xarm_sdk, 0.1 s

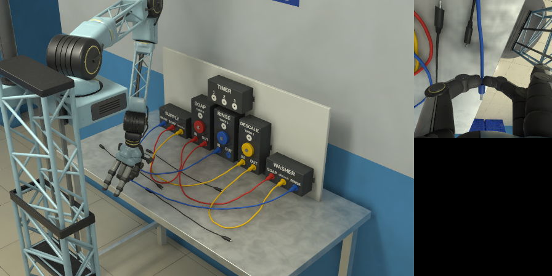R 330 133 44, -10 11 -99, -97 -21 8, 1, tips 0 -15 158, 30 112 168, 0 9 161, -30 110 168. Camera -898 -1564 1382, 62 62 -48, 71 -71 0
arm.set_servo_cartesian([329.6, 133.3, 44.3, 175.6, 7.7, -78.3])
arm.set_gripper_position(8)
arm.move_thumb(0.0, -15.2, 158.1)
arm.move_index(30.3, 111.7, 167.6)
arm.move_middle(0.0, 9.4, 160.6)
arm.move_ring(-30.3, 110.4, 167.7)

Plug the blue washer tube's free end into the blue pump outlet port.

arm.set_servo_cartesian([329.7, 133.5, 45.2, 175.6, 7.7, -78.8])
arm.set_gripper_position(3)
arm.move_thumb(0.0, -9.2, 155.1)
arm.move_index(30.3, 118.1, 162.5)
arm.move_middle(0.0, 1.4, 156.6)
arm.move_ring(-30.3, 112.6, 166.0)
